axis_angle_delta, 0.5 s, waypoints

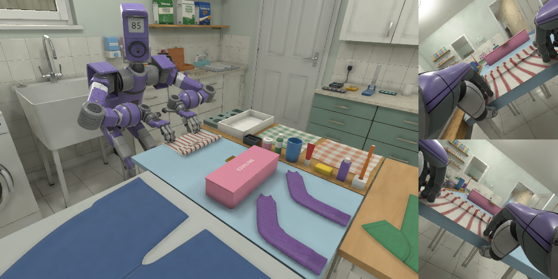R 490 -87 3, 57 1 -82, 82 -3 57, 23, tips 15 28 124, 21 65 125, 4 67 126, -12 62 122. L 498 64 5, 50 -5 -87, -87 3 -50, 24, tips 15 -26 125, 21 -64 126, 4 -67 125, -13 -64 121. Base. Camera 1329 -759 542, -59 68 -45, 75 66 3

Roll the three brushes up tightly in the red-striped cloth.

right position: -0.7 0.2 0.2; rotation: -0.04 -1.00 0.00 13.1; gripper: 0.7; thumb: 0.0 0.8 0.0; index: 0.0 -0.8 0.0; middle: 0.0 -1.1 0.0; ring: 0.0 -0.9 0.0
left position: -1.0 -0.1 0.0; rotation: -0.04 -1.00 0.00 17.6; gripper: 0.6; thumb: 0.0 -0.9 0.0; index: 0.0 1.1 0.0; middle: 0.0 0.9 0.0; ring: 0.0 1.0 0.0
base: 0.0 0.0 0.0
